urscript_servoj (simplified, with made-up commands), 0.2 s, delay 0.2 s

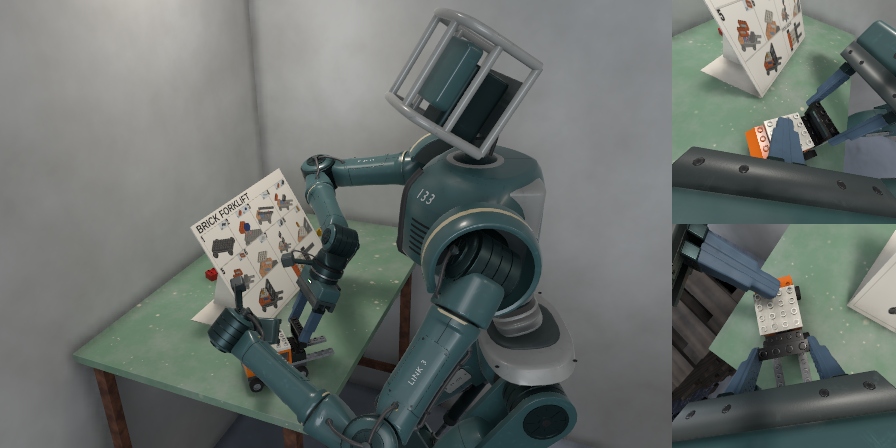R joints 81 21 -100 125 -133 81 85, 370 9 102, 43 19 -88, 42 -91 0, 63. L joints 33 29 -34 99 -91 79 -56, 441 44 120, -7 -81 -58, -100 9 0, 0. Torso joints 318. Base. Camera 225 983 802, 6 -90 -43, -100 -5 -3
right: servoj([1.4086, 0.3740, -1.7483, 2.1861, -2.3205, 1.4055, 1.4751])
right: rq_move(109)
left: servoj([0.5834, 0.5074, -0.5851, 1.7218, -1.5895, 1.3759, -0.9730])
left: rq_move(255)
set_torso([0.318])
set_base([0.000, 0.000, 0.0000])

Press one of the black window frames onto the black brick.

right: servoj([1.4092, 0.3737, -1.7477, 2.1865, -2.3196, 1.4063, 1.4751])
right: rq_move(131)
left: servoj([0.5489, 0.4964, -0.5721, 1.7014, -1.6077, 1.3751, -1.0125])
set_base([0.000, 0.000, 0.0001])
